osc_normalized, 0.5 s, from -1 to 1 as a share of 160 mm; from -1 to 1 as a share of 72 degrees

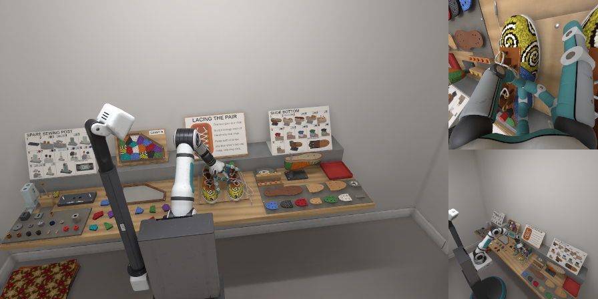R 591 -236 95, -8 -53 -84, 85 40 -33, 0, tips 0 -7 132, 95 -31 143, 5 5 131, -6 7 133, -90 -29 145. Base. Camera -838 -131 1203, 85 -6 -53, -10 -99 -5

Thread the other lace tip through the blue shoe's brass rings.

[0.042, 0.085, 0.433, 0.129, -0.154, -0.243, 1.00, 0.000, 0.000, 0.000, -0.011, 0.004, 0.006, 0.000, 0.000, 0.000, -0.006, -0.005, -0.003, 0.000, 0.000, 0.000, 0.000, 0.000, 0.000]
